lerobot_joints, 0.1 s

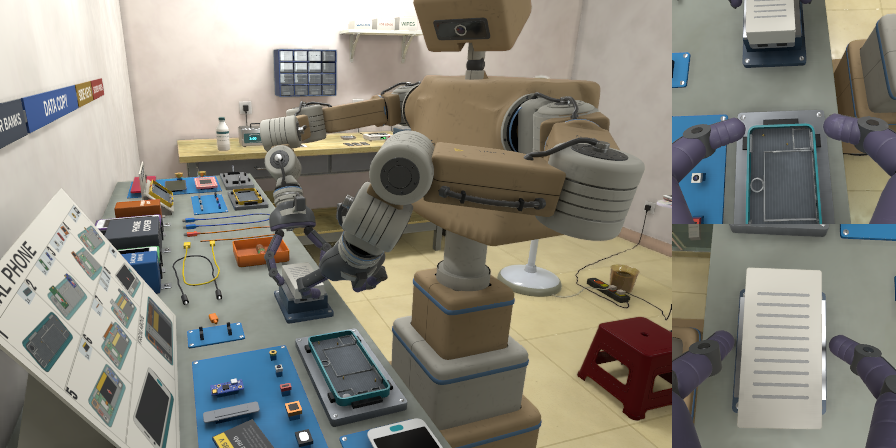R joints 84 3 -84 72 -60 4 156, 427 79 63, 0 57 -82, 100 0 0, 70, tips 0 -45 146, 0 42 147. L joints 83 57 -76 91 -72 30 129, 412 253 110, 0 -67 -74, -100 0 0, 53, tips 0 35 134, 0 -35 135. Torso joints 478. Base. Camera 630 909 460, -30 -90 -32, -95 31 0
{"right_j1.pos": 83.6, "right_j2.pos": 3.3, "right_j3.pos": -84.2, "right_j4.pos": 71.6, "right_j5.pos": -60.1, "right_j6.pos": 4.4, "right_j7.pos": 156.4, "right_grip.pos": 56, "right_thumb_x.pos": 0.0, "right_thumb_y.pos": -45.2, "right_thumb_z.pos": 145.7, "right_index_x.pos": 0.0, "right_index_y.pos": 41.8, "right_index_z.pos": 146.7, "left_j1.pos": 82.8, "left_j2.pos": 57.4, "left_j3.pos": -75.8, "left_j4.pos": 90.8, "left_j5.pos": -71.9, "left_j6.pos": 29.8, "left_j7.pos": 129.0, "left_grip.pos": 42, "left_thumb_x.pos": 0.0, "left_thumb_y.pos": 35.4, "left_thumb_z.pos": 134.3, "left_index_x.pos": 0.0, "left_index_y.pos": -34.6, "left_index_z.pos": 134.9, "t1.pos": 477.7, "forward.pos": 0.0, "left.pos": 0.0, "turn_left.pos": 0.0}

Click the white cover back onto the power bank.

{"right_j1.pos": 85.5, "right_j2.pos": 4.2, "right_j3.pos": -82.4, "right_j4.pos": 73.2, "right_j5.pos": -62.3, "right_j6.pos": 5.2, "right_j7.pos": 158.0, "right_grip.pos": 73, "right_thumb_x.pos": 0.0, "right_thumb_y.pos": -54.2, "right_thumb_z.pos": 145.6, "right_index_x.pos": 0.0, "right_index_y.pos": 54.5, "right_index_z.pos": 146.3, "left_j1.pos": 82.7, "left_j2.pos": 57.5, "left_j3.pos": -75.8, "left_j4.pos": 90.9, "left_j5.pos": -71.8, "left_j6.pos": 29.8, "left_j7.pos": 129.0, "left_grip.pos": 43, "left_thumb_x.pos": 0.0, "left_thumb_y.pos": 35.1, "left_thumb_z.pos": 133.9, "left_index_x.pos": 0.0, "left_index_y.pos": -35.0, "left_index_z.pos": 134.9, "t1.pos": 477.7, "forward.pos": -0.1, "left.pos": 0.1, "turn_left.pos": 0.0}
